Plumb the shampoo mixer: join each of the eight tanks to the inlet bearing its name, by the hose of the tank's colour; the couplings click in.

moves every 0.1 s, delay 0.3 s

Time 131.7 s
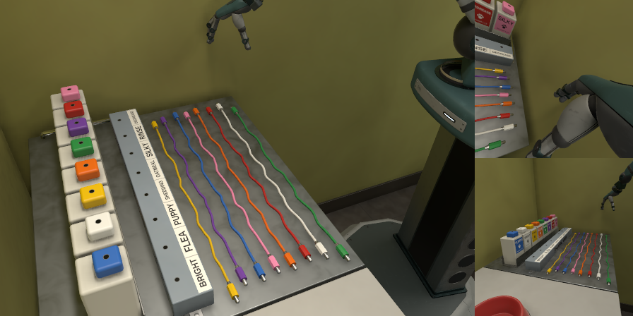C540 R493627532500600499408500538096t515488623i521606624m504606625e591529497

hold
Rm500498500
Ri498500500m500481499
Ri496500500m500456485
Ri495500500m501444462
Ri496500500m502456456
Rm502480467
Rm501495485
Rm501498493
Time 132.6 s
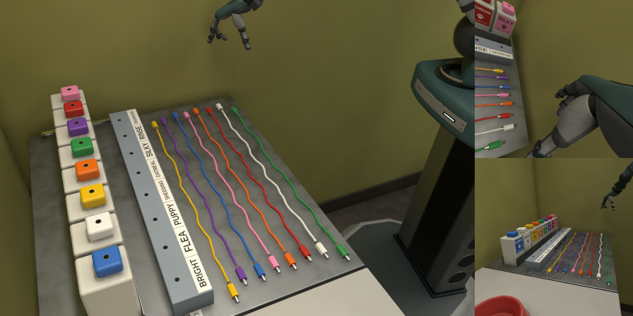C540 R493627532500600499408500538077t515488623i517605624m505555602e591529497

Rm500500495
R500497500
R500491500e500491500
R500482500e500482500
R500475500e500476500
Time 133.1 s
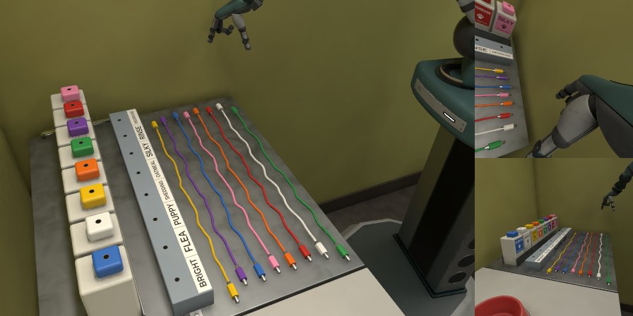C540 R493627532500600499408500538072t515488623i516605624m506543575e591529497

R500472500e502475499
R500473500e502476499
R500477500e500478500
R500480500e499479500
R500482500e499479501
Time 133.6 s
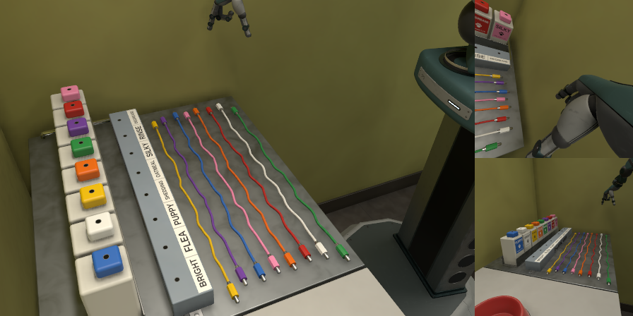C540 R493616532500600499408500538072t515488623i516605624m506544574e592520497

R500487500e498482501
hold
hold
hold
hold
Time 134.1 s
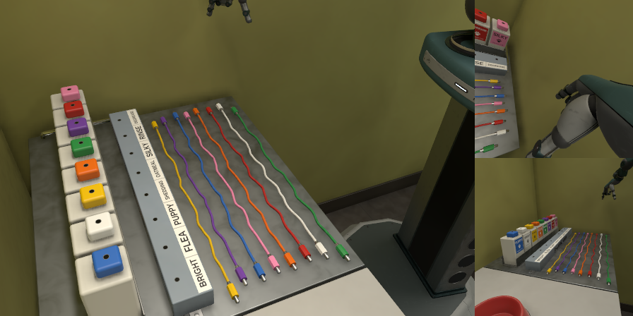C540 R493607532500600499408500538072t515488623i516605624m506544574e592509497

hold
R500501488498500501500t500509501i500486501
R499504475497501502500t500512501i500483501
R499506459495501503500t500514501i500485501
R499507450493502503500t500512500i500487500
R501508445492502503500t500513500i500487500
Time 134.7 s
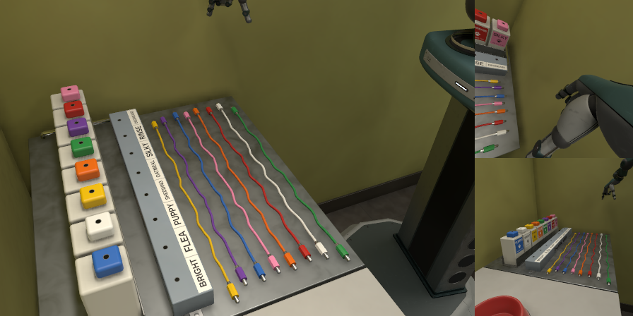C540 R493608531499600499408500539069t515489623i516602625m506544574e592509496

R502508444492502503500t500513500i500488500
R504508444491502503500t500512500i500488500
R506508444491501502500t500511500i500489500
R509508444491501502500t500509500i500495500
R512507444491501502500t500509500i500496500
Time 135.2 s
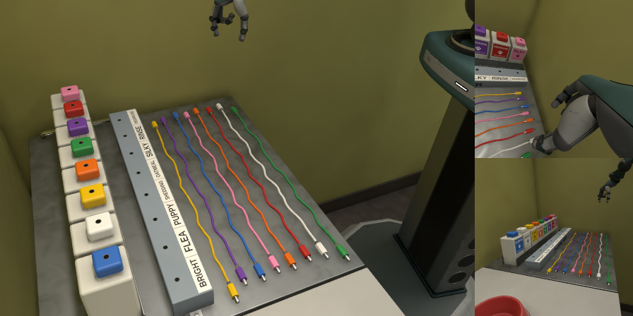C540 R494611507494599487409500541036t515510624i516578625m506544574e593506489

R515507445491502502500t500501500i500496500
R517507446490502501500t501508498i501487497m500500498
R519507446490502501500t500502499i500498499m500499500
R522506447490501501500t501512497i501491497m500500498
R525506449490501500500t500500501i499506502m500500501
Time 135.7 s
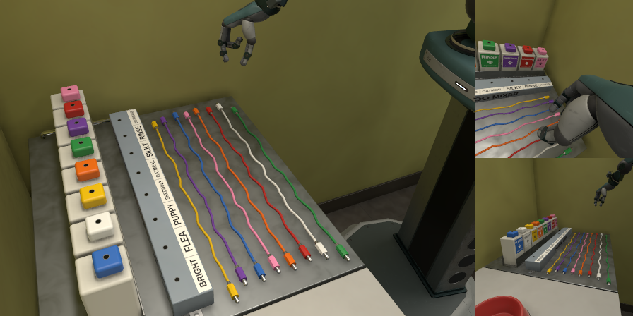C540 R499615479490595472410503543018t515523624i516568625m506544574e595504480

R527506450490501500500t500503500i500497500m500500499
R530506451489501499500t500509498i501491498m500500497
R532505453489501499500t499498501i499504501m500500501
R535504455489502498500
R537504457489501498500m500500502
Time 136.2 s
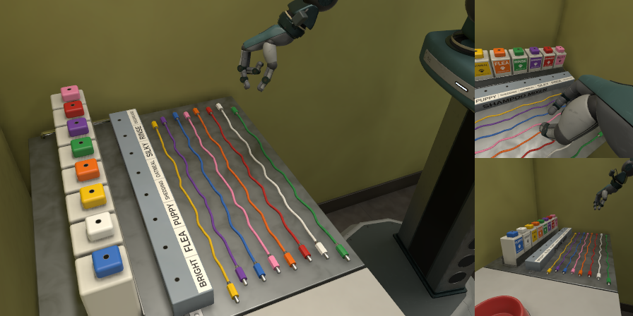C540 R511618453488589456411509545010t516529623i516563625m506544573e599502473

R537504461490501498500m500500501
R534503467491501498500
R528503474492501498500
R520502481494500498500
R511501488
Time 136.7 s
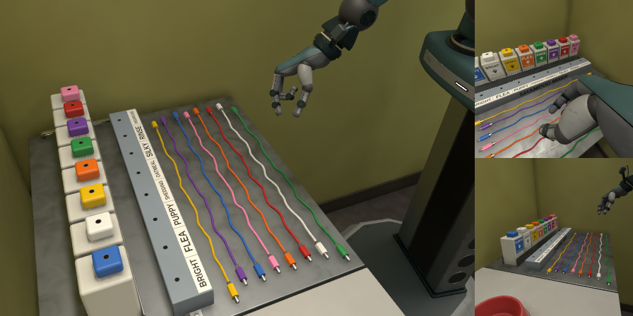C540 R528620431488580441413520544013t515527624i515567626m506544574e605499466

hold
hold
hold
hold
B501500494
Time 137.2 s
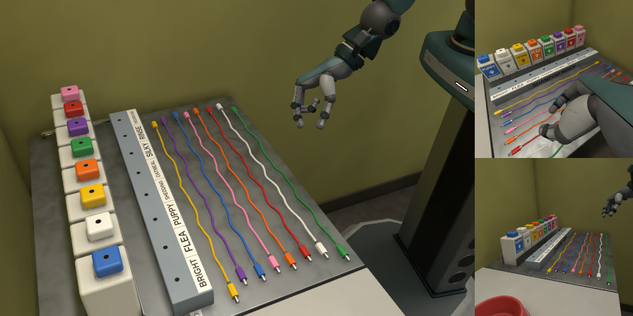C540 R537621423490575435413526543013t515527624i515567626m506544574e608499464

B502500484
B504500471
R499500501 B506500459
B507500448
R499500501 B508500439
R500500501 B510499431
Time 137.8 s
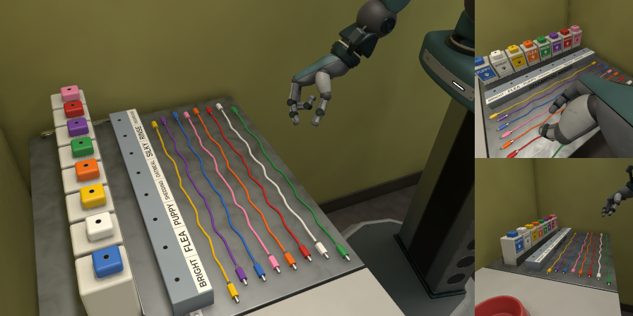C540 R534621427487575435415526546013t515527624i515567626m506544574e606499465

B511499425
B511499420
R500500501 B511499418
B512499417
B512499418
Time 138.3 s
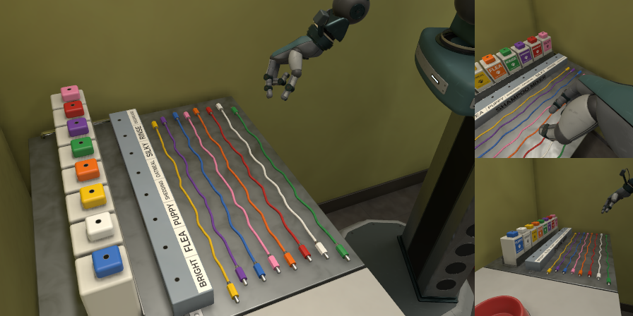C540 R521621455473575440428526564013t515527624i515567626m506544574e600499476

B511499420
B511499425
B510499432
B509499440
B507500449
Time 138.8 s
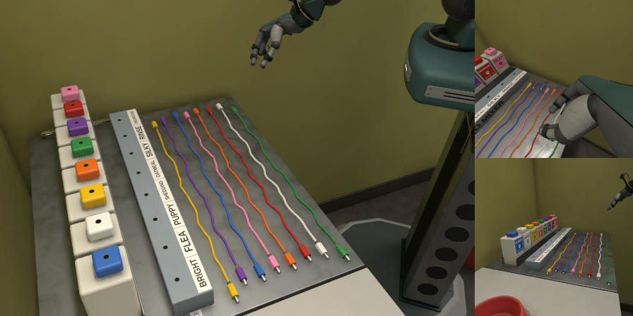C540 R513621494457575450449526582013t515527624i515567626m506544574e595499492

B505500459
B504500470
R500500499 B502500482
B501500495
R500500499 B502500508
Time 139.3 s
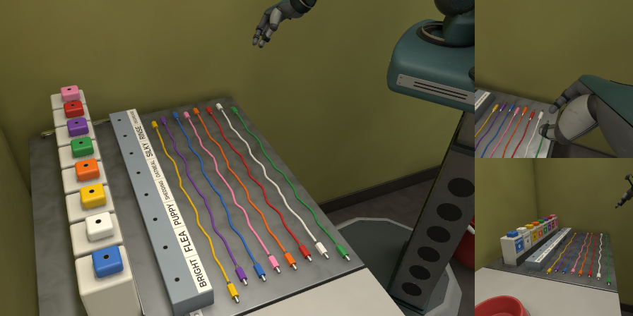C540 R515621522448575460467526591013t515527624i515567626m506544574e594499503

B504500521
R499500500 B506500535
R499500500 B508500546
B510500556
R500500499 B511500564
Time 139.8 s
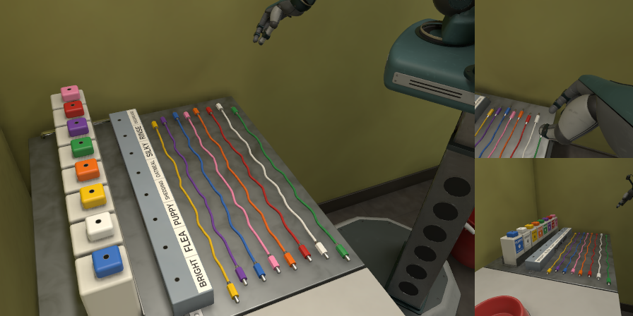C540 R514621523447575460468526591013t515527624i515567626m506544574e593499504

B512501572
B513501578
B514501582
B515501583
B515501583
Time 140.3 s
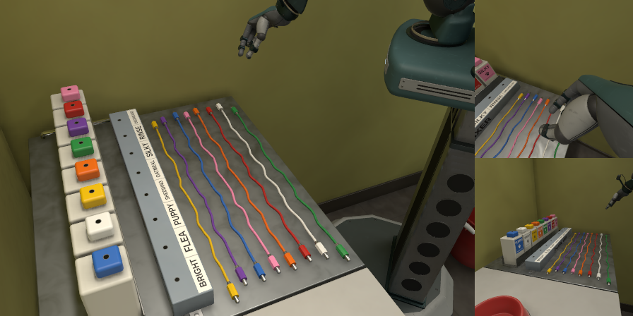C540 R504621500457575450450526583013t515527624i515567626m506544574e586499497

B514501580
B513501576
B512501570
B511501563
B510500553
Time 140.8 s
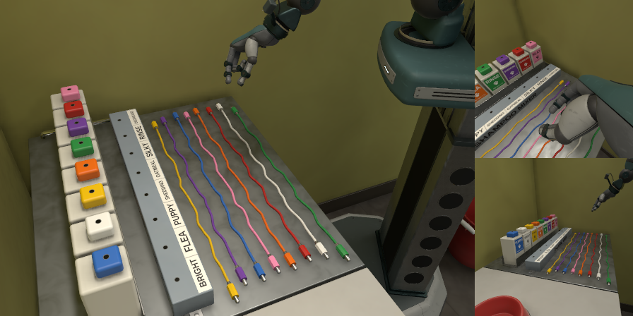C540 R498621464473575440428526565013t515527624i515567626m506544574e577499484

B508500541
B506500530
R500499501 B503500518
hold
R500500501
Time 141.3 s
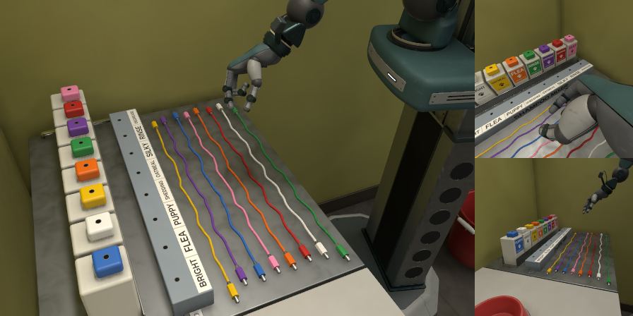C540 R501621437486575435416526548013t515527624i515567626m506544574e574499474

hold
hold
hold
hold
R501502495501498501500t501501500i500499500
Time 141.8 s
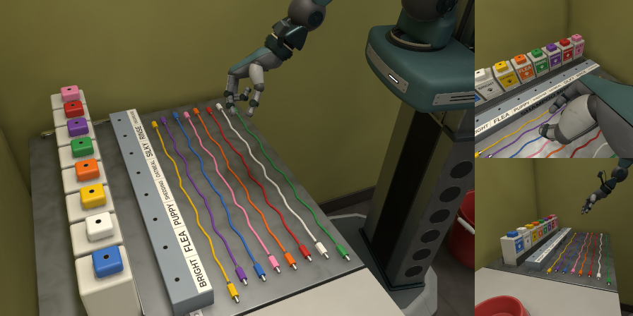C540 R502621434488575435415526546013t515527624i515567626m506544574e574499472

R502505490502495501500
R503508483503492502500t500501500
R504510478504489503500
R506513472505486505500
R507515467505484505500
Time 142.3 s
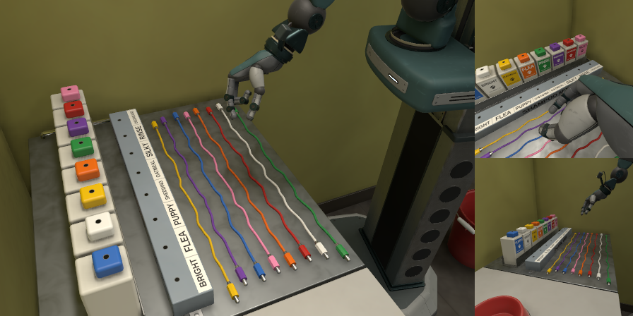C540 R502622431490576436413524542012t515528624i515566626m506544574e573499471

R508517463505483506500
R507517462505483506500
R505518461505483506500
R503520460505484506500
R500522458505484507500
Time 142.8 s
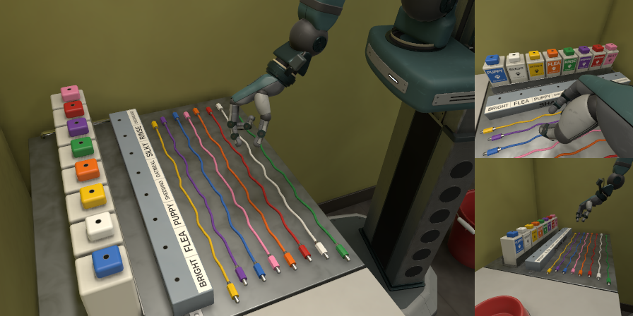C540 R506630416499581442403513520012t515528624i515566626m506544574e567504463

R498524456505484507500
R494525455505484507500
R491527455505485507500
R489528455505486507500
R489529455505487508500
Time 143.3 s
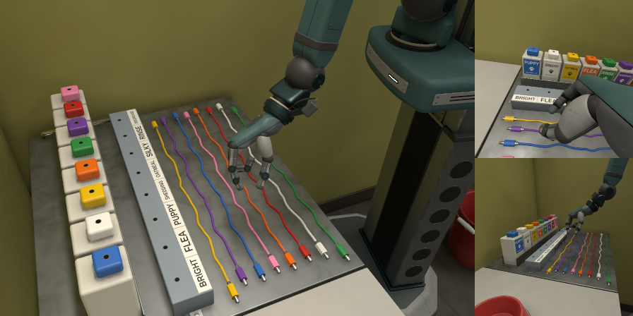C540 R506641395505587451400501492012t515528624i515566626m506544574e560514449

R489530457504488508500
R489532460503489507500
R491534468503491506500
R493535477502494504500
R496531488501497502500
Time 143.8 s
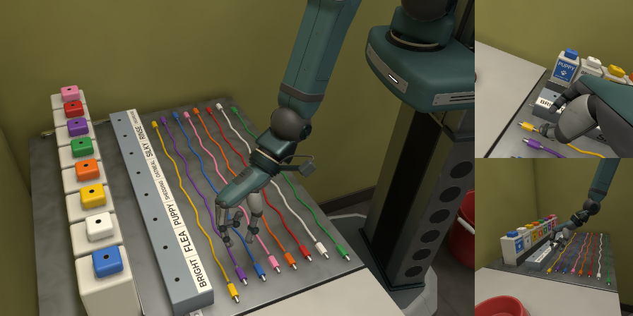C540 R501657373504591460406490468012t515528624i515566626m506544574e553532435

R498524496500499501500
R499513500
R500504501
hold
hold
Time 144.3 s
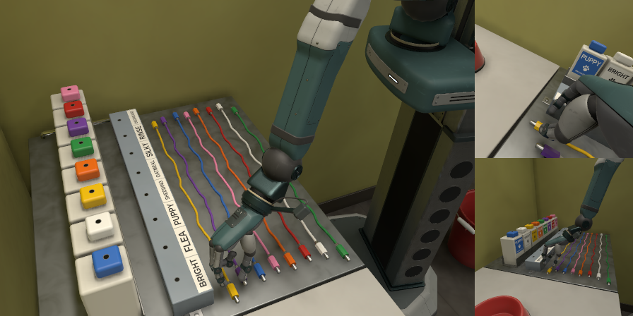C540 R499672365503593463409487460012t515528624i515566626m506544574e550548427

R499503501
R498507501
R499510501
R499512501
R500512501
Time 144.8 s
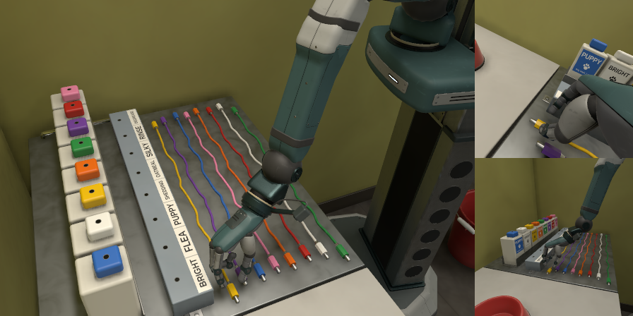C540 R498673365502593462409486460012t515528624i515566626m506544574e549550427

R500511501502500498500
R501508500505500494500
R502505500508500491500
R502505500507500493500t500499500
R501506501504500496500
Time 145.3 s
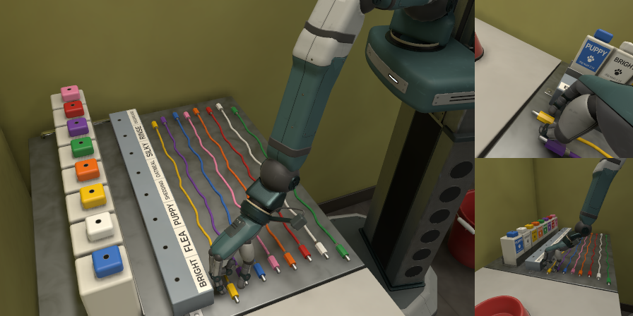C540 R498678365504593464409489460012t515528624i515566626m506544574e548555426

R501506501t500495501
R501506501501500499500
Rt499494501
hold
Rt500500501i500495500
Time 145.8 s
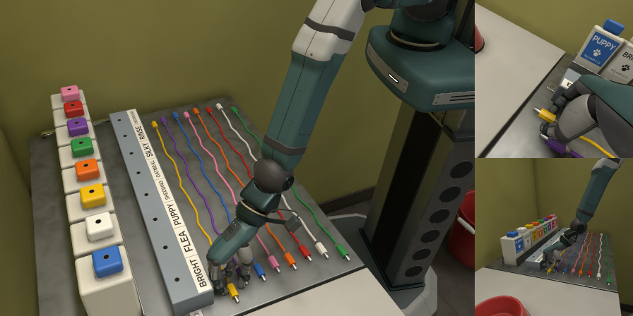C540 R499679365511595471408499460009t516531624i516566626m506544574e548554426

R502505501t500502501
R502504501i500494500
R501505501t499504500i500493499
Rt499504500i500493500
R500505500t499501500i500498500
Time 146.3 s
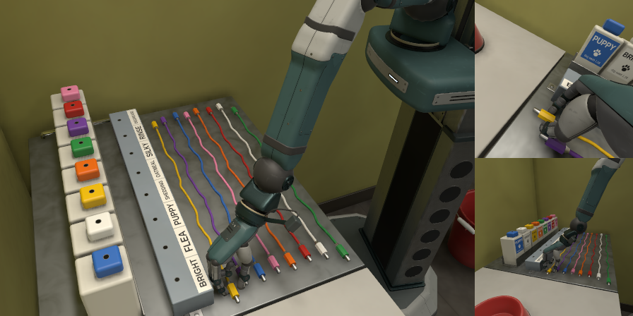C540 R499679365512595472408499460007t516531624i516563626m506544574e548554426

R499505500t500508497i501492497m500500499
Rt501516495i503485494m500500497
R500504500t502522492i504480491
R499501500t501521492i503482492m500500497
R499498499t501521492i502481492m500500497
R499492500m500500497
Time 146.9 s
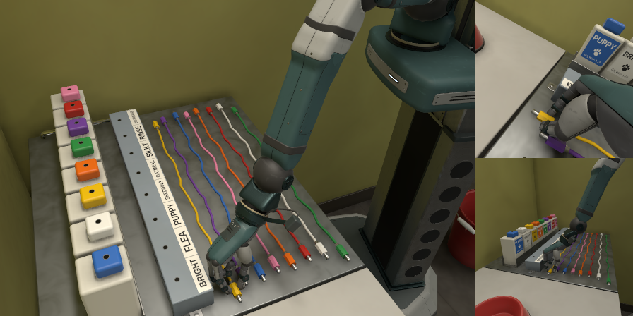C540 R499679366512595472408500460003t516532624i516557625m506544573e548554426

R500488500t501514495i503487495m500500497
R500491501t501509498i502491497m500500497
R500496500m500500497
Rm500500497
Ri501491497m500500497
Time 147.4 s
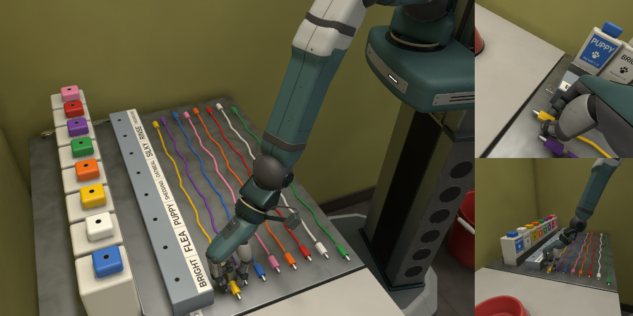C540 R499677365512595472408500460002t516534624i516558625m506544569e549552427

hold
R500499500t501511497i501490497m500501498
R500494500t501512496i501489496m500501498
R500487501
R499479504501498503500i502488496
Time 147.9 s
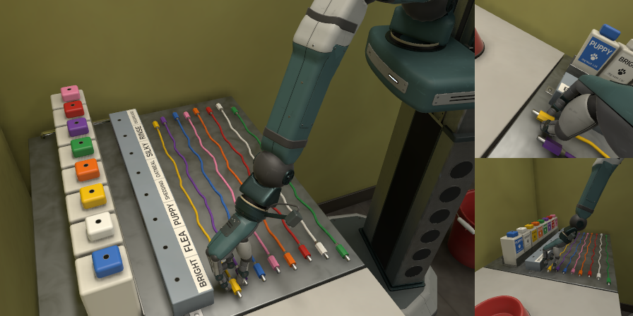C540 R499676365512595472408500460003t516533624i516558625m506544565e549551427

R496474508502495506500
R493474513503492509500
R492476516504491512500
R491478518505490514500
R490479519506489514500
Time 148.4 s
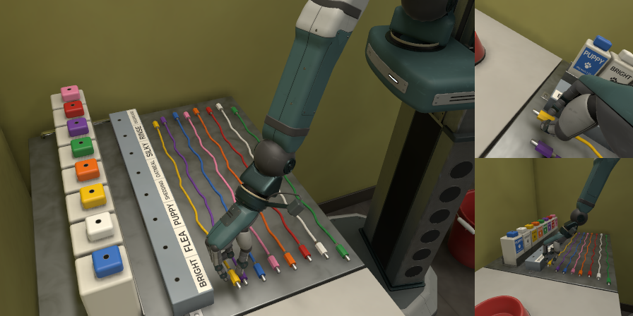C540 R498668367509596473410497457003t516534624i516558626m506545563e550544429

R490479519506490515500
R490480519506490515500
R490481519507490515500
R490481519508491515500
R490481520508491515500
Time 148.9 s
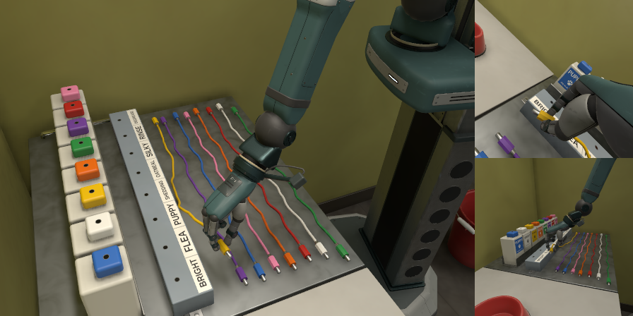C540 R492657376490598482422481441003t516534624i516558626m506545563e551535435

R491481520508492515500
R490481519508492515500
R490481519508493515500
R490482519509493515500
R490482519509493516500
